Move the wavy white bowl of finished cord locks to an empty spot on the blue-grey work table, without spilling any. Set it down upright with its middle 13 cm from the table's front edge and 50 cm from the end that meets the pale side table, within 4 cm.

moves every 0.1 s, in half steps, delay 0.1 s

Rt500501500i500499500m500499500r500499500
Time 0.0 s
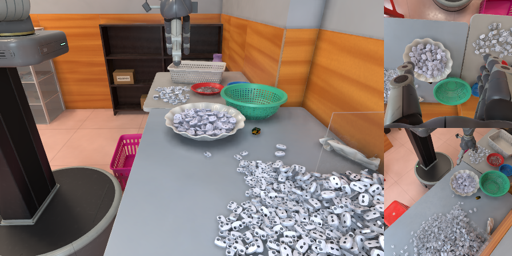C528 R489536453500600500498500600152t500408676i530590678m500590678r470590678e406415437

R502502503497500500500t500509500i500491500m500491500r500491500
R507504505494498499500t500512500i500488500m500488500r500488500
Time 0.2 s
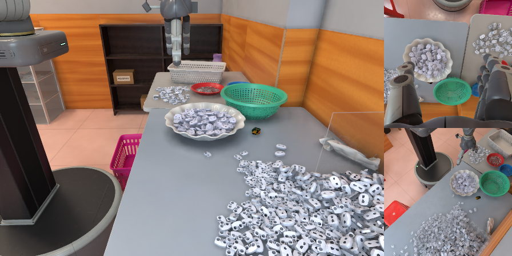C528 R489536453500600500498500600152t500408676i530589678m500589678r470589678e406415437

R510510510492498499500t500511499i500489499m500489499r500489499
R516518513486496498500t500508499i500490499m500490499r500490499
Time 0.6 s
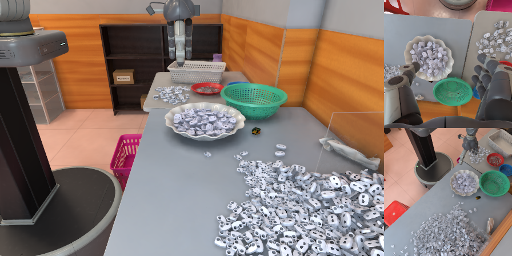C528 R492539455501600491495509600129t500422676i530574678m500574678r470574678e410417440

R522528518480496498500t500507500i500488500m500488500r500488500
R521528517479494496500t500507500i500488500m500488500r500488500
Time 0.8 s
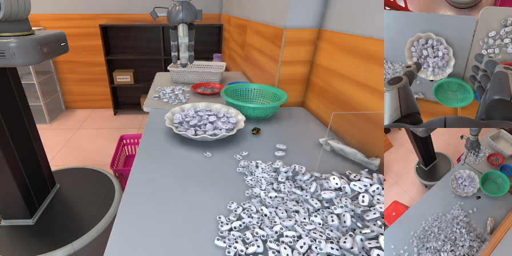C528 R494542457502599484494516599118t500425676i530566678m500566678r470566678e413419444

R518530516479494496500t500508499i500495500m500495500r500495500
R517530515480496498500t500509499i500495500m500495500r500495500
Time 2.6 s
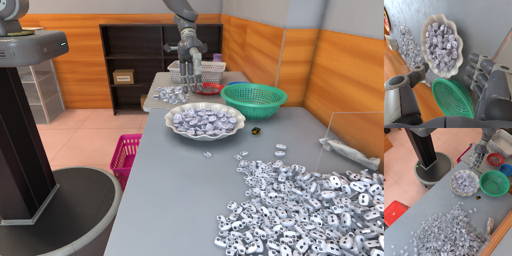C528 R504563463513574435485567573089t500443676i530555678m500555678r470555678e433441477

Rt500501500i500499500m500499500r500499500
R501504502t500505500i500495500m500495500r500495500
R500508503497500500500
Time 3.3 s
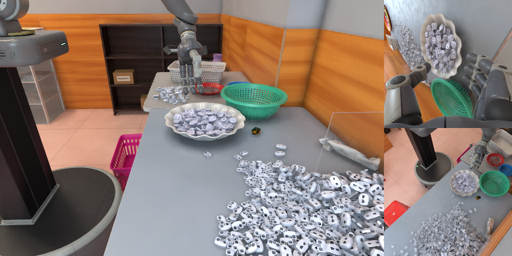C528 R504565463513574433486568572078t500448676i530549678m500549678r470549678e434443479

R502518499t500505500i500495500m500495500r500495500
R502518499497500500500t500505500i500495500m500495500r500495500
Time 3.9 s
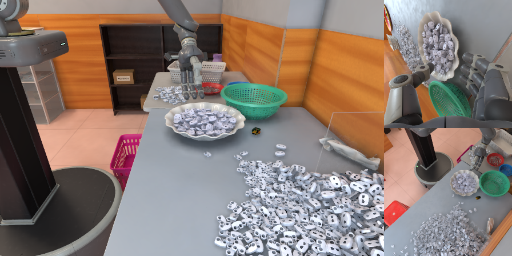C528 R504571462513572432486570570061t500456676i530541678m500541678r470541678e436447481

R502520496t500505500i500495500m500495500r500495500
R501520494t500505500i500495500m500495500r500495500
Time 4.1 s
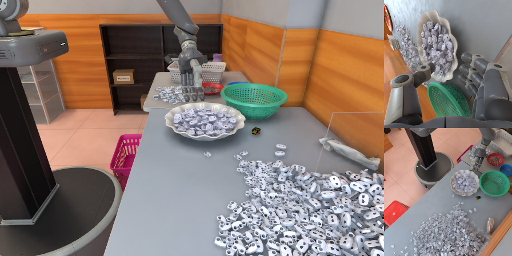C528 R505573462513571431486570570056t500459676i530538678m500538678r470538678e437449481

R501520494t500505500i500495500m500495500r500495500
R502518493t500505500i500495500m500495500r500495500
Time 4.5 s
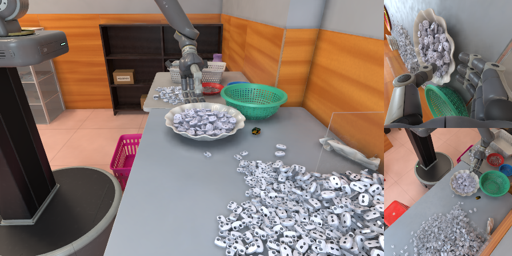C528 R505577461513571431486570570045t500464676i530532678m500532678r470532678e439452482

R501516489t500506500i500495500m500495500r500495500e508512494
R500516490497498500500t500506500i500495500m500495500r500495500e507512499
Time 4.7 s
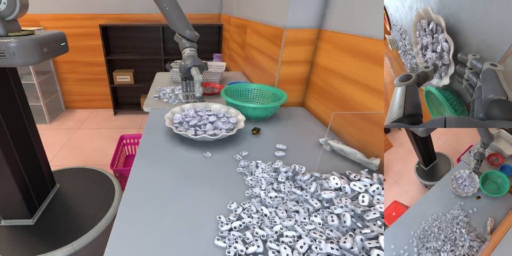C528 R505579459514571430486571569039t500467676i530529678m500529678r470529678e440454481

R501514492t500505500i500495500m500495500r500495500
R502514493497500500500t500505500i500495500m500495500r500495500
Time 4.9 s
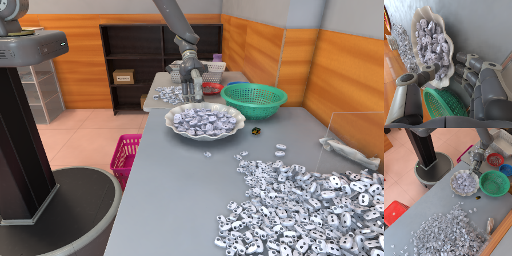C528 R505581458514570430486572568033t500470676i530526678m500526678r470526678e440455481

R502512493496500498500t500505500i500495500m500495500r500495500
R501510494494500499500t500505500i500495500m500495500r500495500
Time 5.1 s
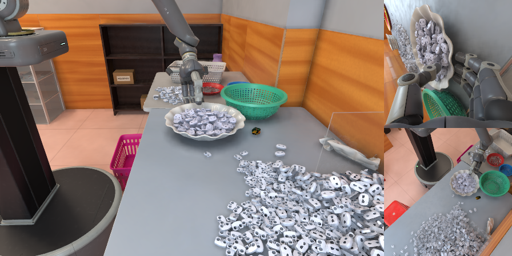C528 R506582457514569429486572568027t500473676i530523678m500523678r470523678e441457481

R501506494494500499500t500505500i500495500m500495500r500495500
R500506497493500498500t500505500i500495500m500495500r500495500
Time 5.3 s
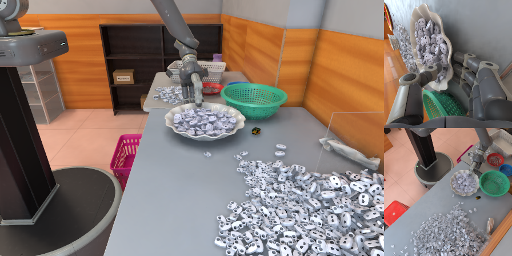C528 R506584457514568428486574566021t500476676i530521678m500521678r470521678e441458482

R500506497493500498500t500505500i500495500m500495500r500495500
R499506498493500498500t500505500i500495500m500495500r500495500
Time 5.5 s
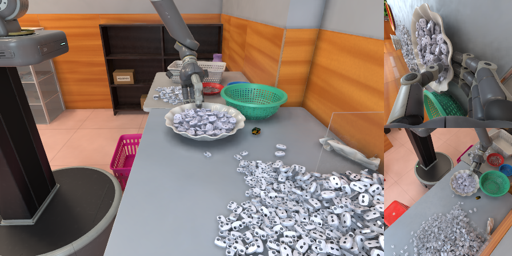C528 R506584456515566426487575565016t500479676i530518678m500518678r470518678e442460483

R500504497492500499500t500505500i500495500m500498500r500495500
R500504497492500499500t500505500i500495500m500500499r500495500
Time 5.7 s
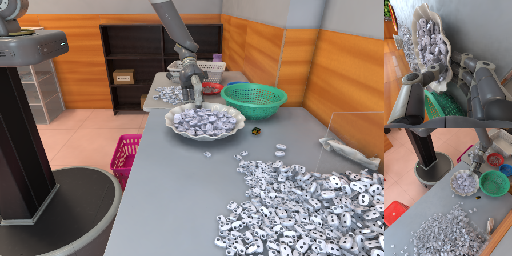C528 R506585456515564425488577563011t500481676i530515678m500516678r470515678e442461485

R500504500493500498500t500505500i500495500r500495500
R498504501493500498500t500505500i500499500m500501500r500494500
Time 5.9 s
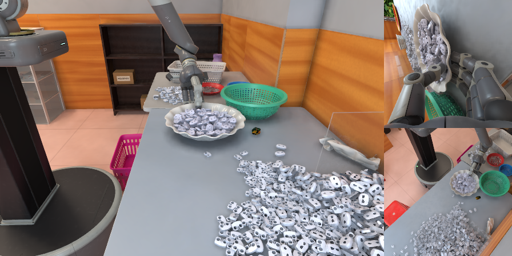C528 R506585456515561423488579560008t500484676i530512678m500515678r470512678e442463487

R500502500t500505500r500500499
Rt500505500
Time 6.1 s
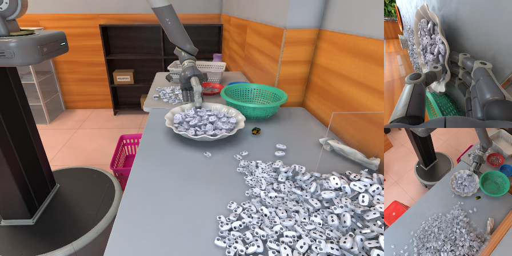C528 R506586456516559421489581558005t500487676i530511679m500515678r470510679e442464488

Rt500505498i500496499m500498500r500495499
Rt500514492i500490496m500492497r500489496
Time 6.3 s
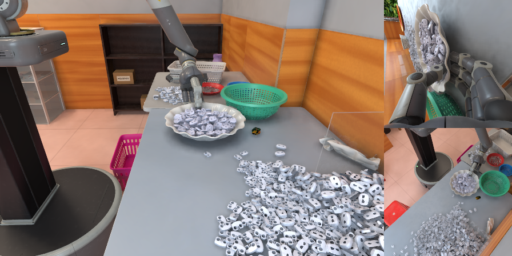C528 R506586456516559421489581558004t500489676i530511678m500516678r470511678e442465489

Rt500523487i500484494m500486495r500483494
R500500500497500500500t500526485i500483493m500486495r500482493
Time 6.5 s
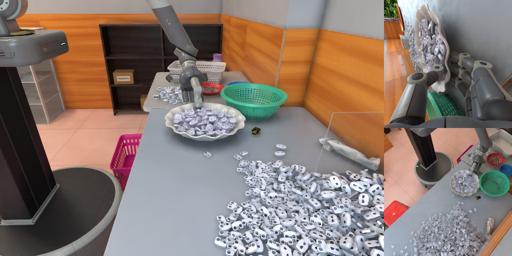C528 R506586456516559421489581558001t500490676i530510678m500514678r470509678e442465489

R500500500489500499500i500484493m500488495r500483493
R500500500482500496500
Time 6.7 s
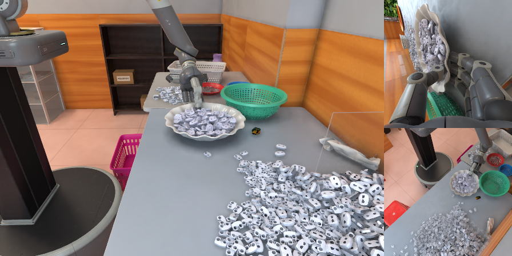C528 R506586456516558420489581557000t500491675i530509678m500512677r470508678e442465489

R497496500476500496500
R499492498472500494500
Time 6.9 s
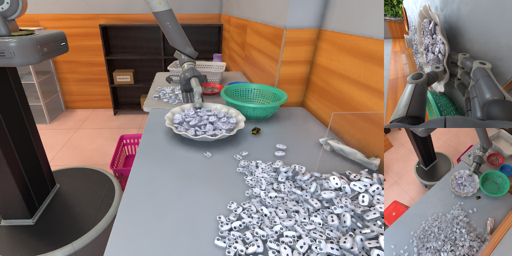C528 R506586456517553417489585552000t500490675i530509678m500512677r470508678e442468492

R499490496471500492500
R497488492469500494500
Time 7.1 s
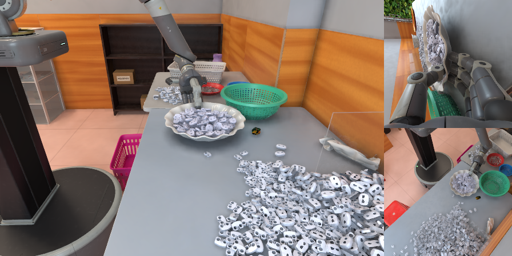C528 R506585456518545412491589544000t500490676i530509678m500512677r470508678e441473497

R497486490472500494500
R496484488478500495500
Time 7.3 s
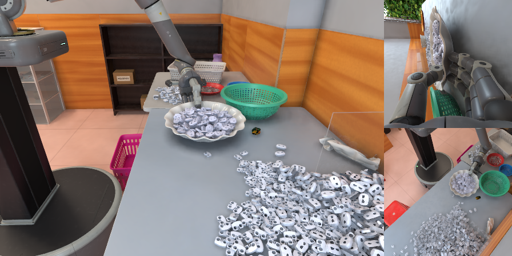C528 R506584455519535408493594534000t500489676i530510678m500511677r470508678e440478501

R497486487483500495500
R496492488486500498500
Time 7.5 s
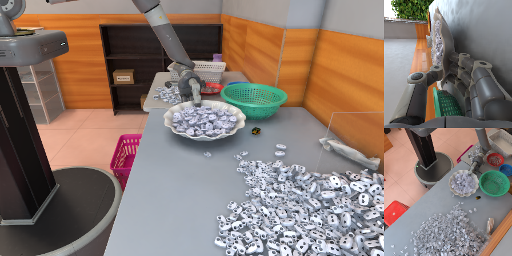C528 R505583453519529406495596528000t500488677i530510678m500512677r470509679e439481504

R498494494
R499494498492500499500
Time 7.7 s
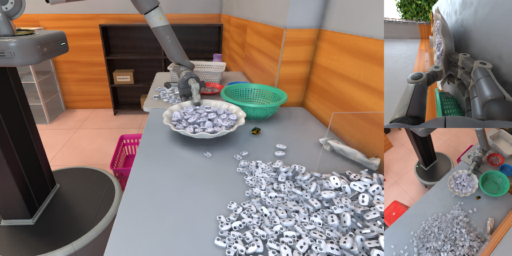C528 R505582452519526405495597525000t500488677i530510678m500512677r470509679e439482504

hold
R498498501493500498500
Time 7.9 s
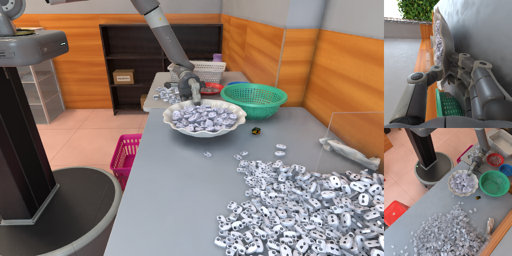C528 R505582452519525405495597524000t500488677i530510678m500512677r470509679e439482505

hold
hold
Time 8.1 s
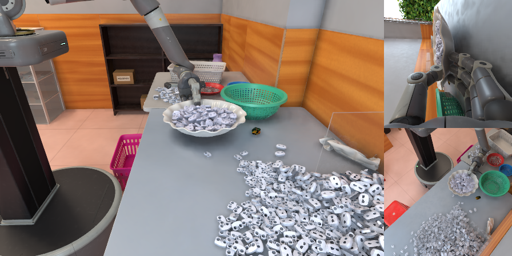C528 R505582452519524405495597524000t500488677i530510678m500512677r470509679e439483505

hold
hold
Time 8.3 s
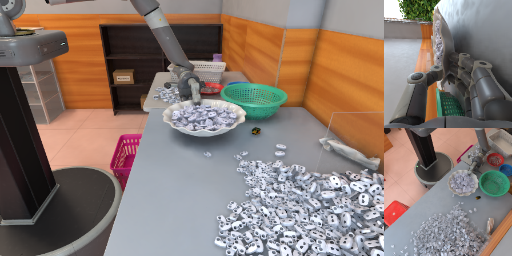C528 R505582452519524405495597523000t500488677i530510678m500512677r470509679e439483505

R496494485
R494492469497502500500
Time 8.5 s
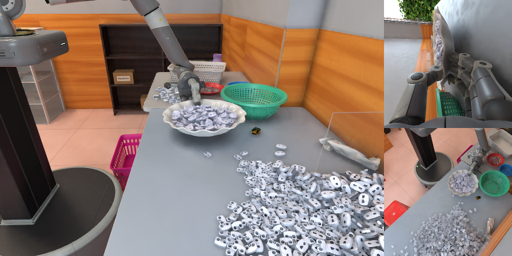C528 R505582452519524405495597523000t500488677i530510678m500512677r470509679e439483505

R490488449500504500500
R487484432500504500500e514464456
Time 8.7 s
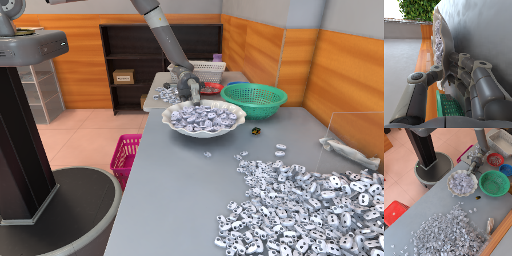C528 R504581449519524405495597524000t500488677i530510678m500512677r470509679e439481504

R483484417497506500500e514466450
R482486410e512478460
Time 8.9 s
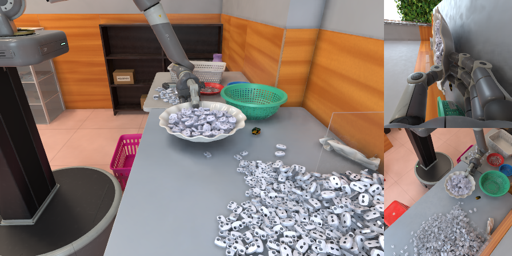C528 R503580442517527405495596526000t500488677i530510678m500512677r470509679e441477498

R482492407494506499500e510488467
R481496405494508499500e510492467
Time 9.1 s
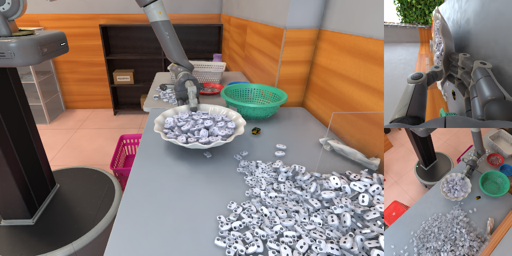C528 R501579432516527405496596527000t500488677i530510678m500512677r470509679e443474493

R482496407494506499500e511496466
R481496408494506499500e510496464
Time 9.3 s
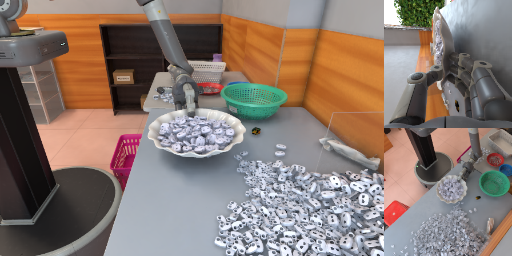C528 R499579421513527405496596527000t500488677i530510678m500512677r470509679e444472489

R481496408494506499500e510498461
R482498407494506499500e510502461
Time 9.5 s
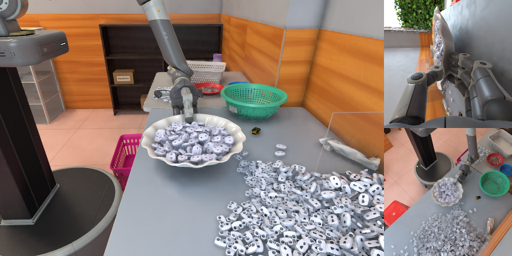C528 R497579411511527404497596527000t500488677i530510678m500512677r470509679e446472484

R483500411494506499500e510506461
R483504417e510510464
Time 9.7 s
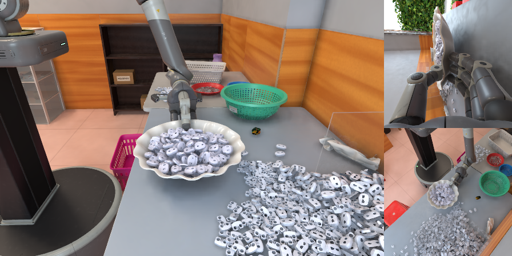C528 R496579400510527404497596527000t500488677i530510678m500512677r470509679e447471478

R484508428494504499500e509516473
R487510439494504499500e507516477
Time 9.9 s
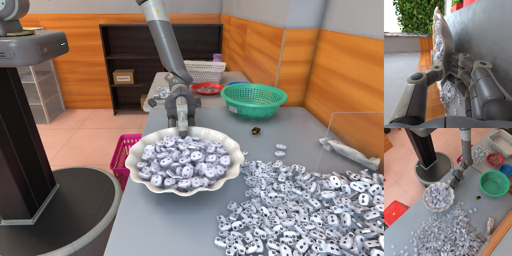C528 R494580391508527404498596527000t500488677i530510678m500512677r470509679e448472473

R492506458e505512483
R495504474494502499500e502510493
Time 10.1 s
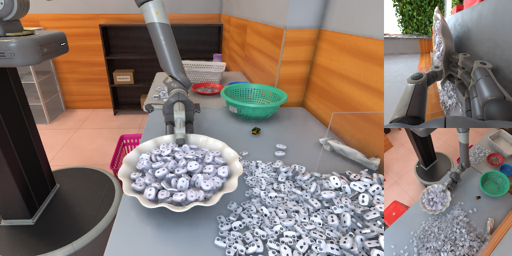C528 R492581384506527404498596527000t500488677i530510678m500512677r470509679e449473470

R497506492500502500500e501502494
R499510498506500501500e499490488
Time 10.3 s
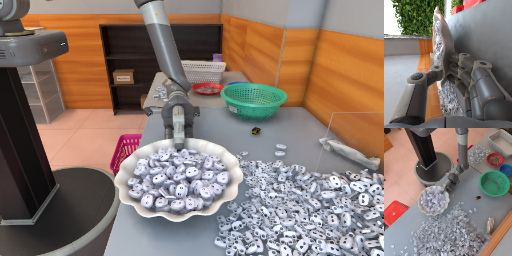C528 R492582381506528404499596528000t500488677i530510678m500512677r470509679e450474468

R500510500513500500500e495476478
R499508498521500501500e491460469
